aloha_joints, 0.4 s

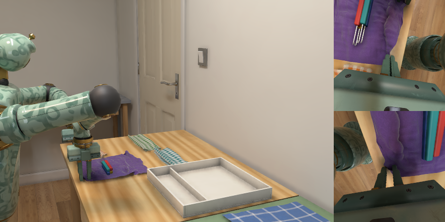R joints 124 23 -115 128 -110 77 -11, 390 -76 15, -1 1 -100, 100 0 -1, 17. L joints 104 55 -98 136 -113 68 -29, 398 108 27, 0 -45 -89, -100 1 0, 2. Torso joints 168. Base. Camera 189 -1307 521, 39 90 -21, 92 -40 -1
[1.812, 0.955, -1.707, 2.373, -1.976, 1.187, -0.499, 0.02, 2.172, 0.408, -2.015, 2.240, -1.919, 1.351, -0.192, 0.16, 0.168, 0.000, 0.000, 0.000]

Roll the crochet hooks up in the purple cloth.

[1.812, 0.955, -1.707, 2.373, -1.976, 1.187, -0.499, 0.04, 2.171, 0.408, -2.015, 2.228, -1.913, 1.352, -0.206, 0.12, 0.168, 0.000, 0.000, 0.000]
